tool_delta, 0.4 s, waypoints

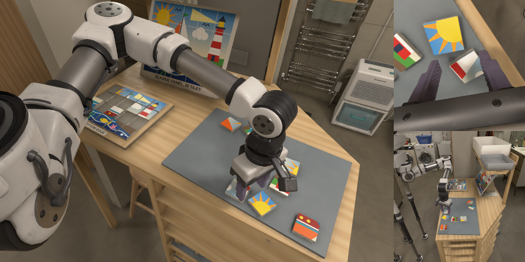R 124 487 312, -1 100 0, -84 -1 -55, 54. Base. Camera 539, 0 69 72, 100 1 0

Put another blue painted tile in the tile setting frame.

R529485506501501503500 B500500500
